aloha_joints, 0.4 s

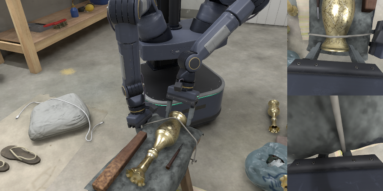R joints 23 71 -19 106 147 23 -33, 389 -329 225, 29 7 -95, 59 -80 12, 31. L joints -19 89 31 74 95 -39 42, 461 -213 344, 21 -27 -94, -78 -62 0, 76. Torso joints 141. Camera 1092 -557 934, -79 26 -56, 34 94 -4
[-0.330, 1.554, 0.545, 1.298, 1.652, -0.675, 0.737, 0.69, 0.409, 1.247, -0.336, 1.848, 2.563, 0.398, -0.579, 0.28, 0.141]

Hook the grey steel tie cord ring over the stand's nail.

[-0.330, 1.553, 0.544, 1.300, 1.648, -0.671, 0.741, 0.60, 0.407, 1.248, -0.336, 1.852, 2.564, 0.400, -0.579, 0.37, 0.141]
